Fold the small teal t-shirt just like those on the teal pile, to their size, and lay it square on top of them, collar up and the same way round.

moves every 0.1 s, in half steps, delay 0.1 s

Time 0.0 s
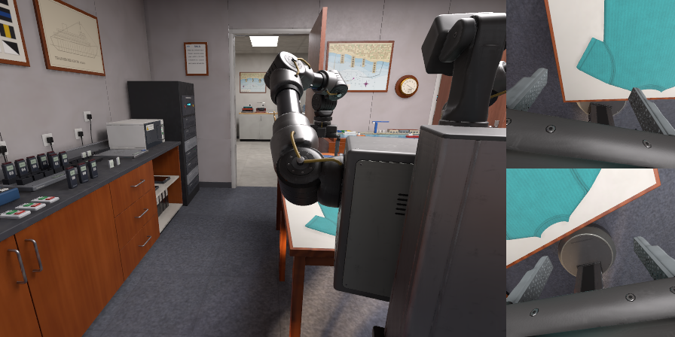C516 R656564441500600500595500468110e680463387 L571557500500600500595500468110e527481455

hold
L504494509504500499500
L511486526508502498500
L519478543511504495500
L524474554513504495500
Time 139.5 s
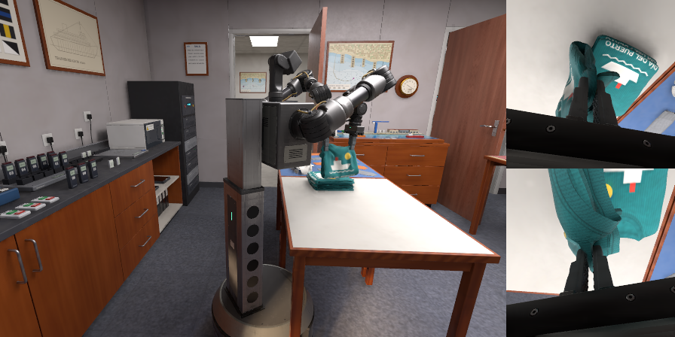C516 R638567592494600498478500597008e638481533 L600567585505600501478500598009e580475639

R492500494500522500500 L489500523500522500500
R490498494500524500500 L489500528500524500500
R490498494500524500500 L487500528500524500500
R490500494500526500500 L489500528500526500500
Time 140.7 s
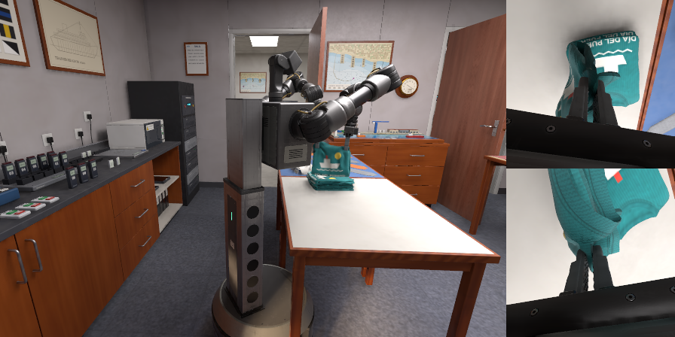C516 R629567588495600502539500592008e640481527 L594567604505600498539500592008e570476658

R476500494500536502500 L496498534500536500500
R474500496500534502500 L498498532500536500500e475498525
R472500497500534500500 L500500531500534500500
R470498497500534500500 L500500531500534500500
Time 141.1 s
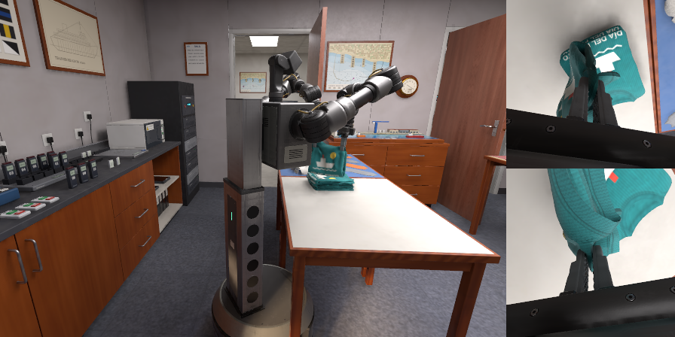C516 R624567587495600504561500579008e641482526 L594567611504600497561500579008e565477665

R468498498498534500500 L502500531500534500500
R469500500498534500500 L504500530502534500500
R469500502500534500500 L503500528502534500500
R469500500500532500500 L505498526500532500500
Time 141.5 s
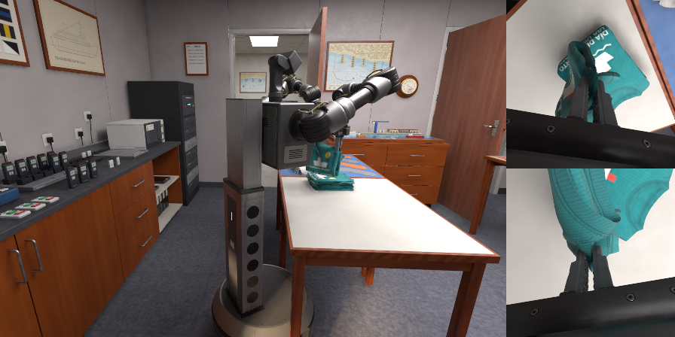C516 R617567587496600504579500562008e641483528 L594567618503600496579500562008e561478670

R469500500500532500500 L504498522500530500500
R470500504500530500500e491494515 L504500522500530500500
R470500505500530500500e489492515 L505500521500530500500
R472500505500528500500e485486514 L505500519500528500500
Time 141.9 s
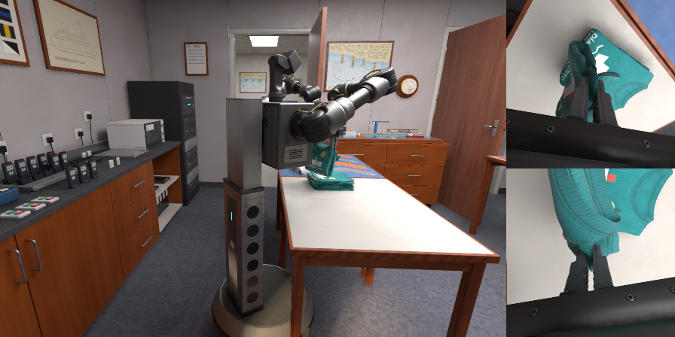C516 R611567588498600505591500543008e640483530 L595567622502600495591500542008e559479673

R472500505500526500500e481478513 L504500517500526500500
R474498505500524500500e483482513 L505498513500524500500
R476498504500522502500e489494513 L505498511502522500500
R479500505500522502500 L505500511502522500500
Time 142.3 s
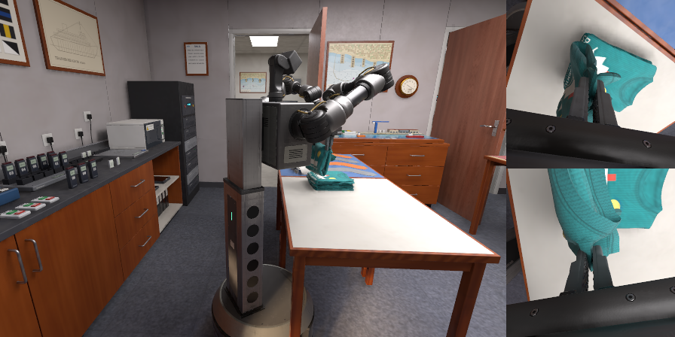C516 R605567589499600506597500525008e636479534 L596567626501600495597500525008e557480675

R481500505500520500500 L504500509500520500500
R481500505500518500500 L504500509500518500500
R483500506500516500500 L504500507500516500500
R487500505500512500500 L501500506500514500500
